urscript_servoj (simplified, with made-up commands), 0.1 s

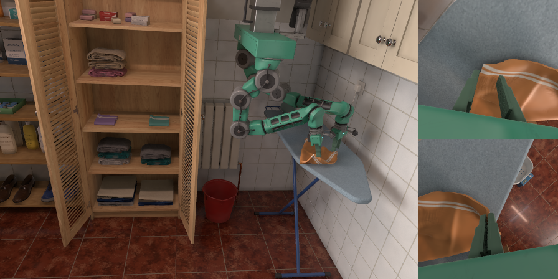R joints 18 -46 37 125 39 -123 -126, 300 -349 946, 26 -15 -95, -50 -87 0, 2. L joints -46 36 33 27 33 -115 -148, 461 -213 921, 7 4 -100, -78 -62 -8, 36. Torso joints 418. Base. Camera -448 -1680 1705, 11 89 -44, 99 -9 6
right: servoj([0.3108, -0.8040, 0.6490, 2.1865, 0.6824, -2.1540, -2.2013])
right: rq_move(249)
left: servoj([-0.8037, 0.6265, 0.5709, 0.4630, 0.5840, -2.0101, -2.5815])
left: rq_move(166)
set_torso([0.418])
set_base([0.000, 0.000, 0.0000])

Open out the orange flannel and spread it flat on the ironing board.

right: servoj([0.3114, -0.8035, 0.6507, 2.1849, 0.6842, -2.1565, -2.1984])
right: rq_move(255)
left: servoj([-0.7994, 0.6638, 0.5216, 0.4441, 0.5476, -1.9747, -2.6045])
set_base([0.000, 0.000, 0.0001])
